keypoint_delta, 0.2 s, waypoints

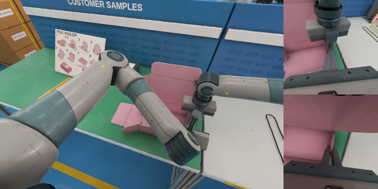R 236 573 363, 0 100 0, 96 0 -28, 9. L 215 515 313, 42 65 63, 88 -14 -45, 0. Base. Head 14 45. Camera 610, 0 71 70, 100 0 0

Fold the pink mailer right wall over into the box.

R501503500505500497496500499 L499513500500501498500501498 B500500500
